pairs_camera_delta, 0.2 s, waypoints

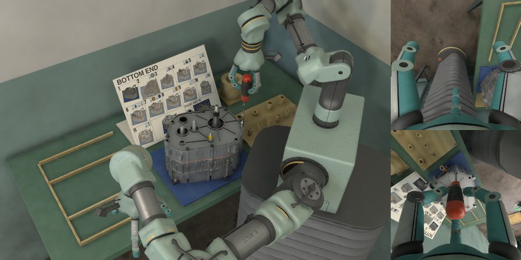R 168 -146 1466, -1 71 71, -49 61 -62, 33, tips 0 -26 146, 21 13 146, -20 11 145. L -143 244 1151, -1 71 71, -85 -37 37, 142, tips 0 82 146, 71 -41 147, -71 -41 147. Base. Camera 1295, 0 -71 -70

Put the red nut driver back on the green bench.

R: position x=+0 y=-4 z=-4 grip=+3 thumb thumb_x=+0 thumb_y=+1 thumb_z=+0 index index_x=+2 index_y=+1 index_z=+1 middle middle_x=-2 middle_y=+2 middle_z=+0 | L: position x=+0 y=+0 z=+0 thumb thumb_x=+0 thumb_y=+0 thumb_z=+0 index index_x=+0 index_y=+0 index_z=+0 middle middle_x=+0 middle_y=+0 middle_z=+0 | base forward=+0 left=+0 turn_left=+0.0
